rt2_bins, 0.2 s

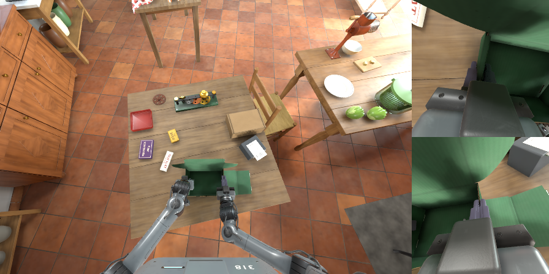R 310 -104 72, 86 2 -50, 2 -100 0, 2. L 298 113 43, 26 -1 -97, 1 -100 1, 19. Base. Head 0 69. Camera 216 0 986, 36 0 -93, 0 -100 0

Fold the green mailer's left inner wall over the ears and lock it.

0 128 128 128 128 128 128 244 128 130 126 127 128 128 228 128 128 128 128 128
